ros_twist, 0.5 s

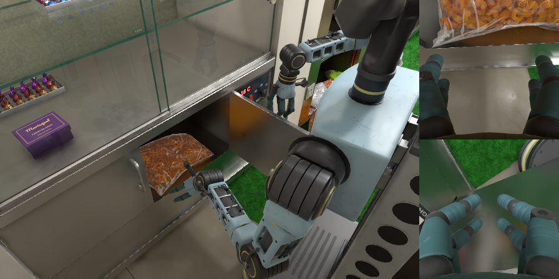R 333 -250 574, 6 8 -100, -84 54 -1, 20, tips 18 -18 131, 19 18 131, -19 18 131, -19 -18 131. L 505 94 359, 63 -15 -76, -22 -97 1, 112, tips 19 66 131, 19 -66 131, -19 -66 131, -19 66 131. Camera -23 603 1275, 46 -57 -68, -80 -60 -3

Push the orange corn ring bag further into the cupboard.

right_twist: {linear: {x: 0.000, y: 0.000, z: 0.000}, angular: {x: 0.00, y: 0.00, z: 0.00}}
right_gripper: {position: 0.020}
right_thumb: {thumb_x: 0.000, thumb_y: 0.000, thumb_z: 0.000}
right_index: {index_x: 0.000, index_y: 0.000, index_z: 0.000}
right_middle: {middle_x: 0.000, middle_y: 0.000, middle_z: 0.000}
right_ring: {ring_x: 0.000, ring_y: 0.000, ring_z: 0.000}
left_twist: {linear: {x: 0.113, y: -0.038, z: -0.020}, angular: {x: -0.01, y: -0.06, z: 0.00}}
left_gripper: {position: 0.112}
left_thumb: {thumb_x: 0.000, thumb_y: 0.000, thumb_z: 0.000}
left_index: {index_x: 0.000, index_y: 0.000, index_z: 0.000}
left_middle: {middle_x: 0.000, middle_y: 0.000, middle_z: 0.000}
left_ring: {ring_x: 0.000, ring_y: 0.000, ring_z: 0.000}
